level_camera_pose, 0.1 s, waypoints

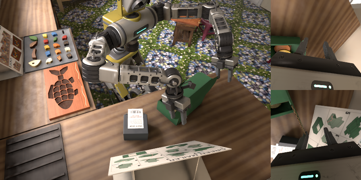R 188 680 410, 24 93 -27, 61 -36 -70, 50. L 461 680 654, 24 93 -27, 62 -36 -70, 50. Base. Camera 867, 0 77 64, 100 0 0
R547670352524593473561464430050 L615670413524593473562464430050 B500500500

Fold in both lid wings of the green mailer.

R547670355525593472561462430050 L613670413525593472562463431050
